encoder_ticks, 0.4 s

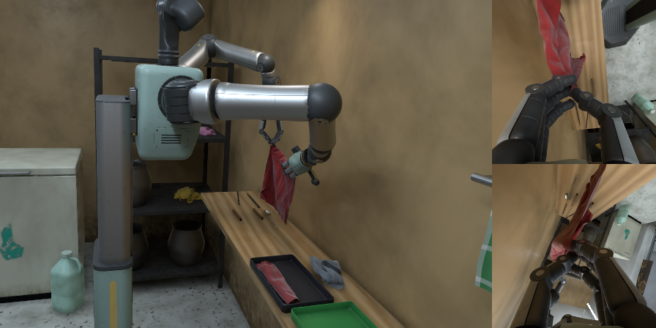R joints 98 37 -123 105 -3 22 -43, 514 56 326, -3 88 -48, -86 -26 -43, 0, tips 0 -4 145, 23 -5 144, 0 11 150, -23 -3 145. L joints 135 44 -129 112 -68 26 137, 504 245 400, 4 -8 -100, -95 29 -6, 0, tips 0 4 142, 23 -5 145, 0 -11 147, -23 -5 145. Torso joints 930. Base. Camera -110 -1334 691, 30 93 -23, 95 -29 6
3166,2468,653,3242,2012,2300,1558,0,0,-4,145,23,-5,144,0,11,150,-23,-3,145,3580,2548,580,3326,1279,2348,3604,0,0,4,142,23,-5,145,0,-11,147,-23,-5,145,930,0,0,2048

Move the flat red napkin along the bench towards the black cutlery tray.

3263,2442,654,3269,1886,2281,1754,0,0,7,139,23,-5,144,0,-3,144,-23,-3,145,3529,2595,614,3304,1278,2343,3575,0,0,1,140,23,-5,145,0,-5,145,-23,-4,145,930,0,0,2048
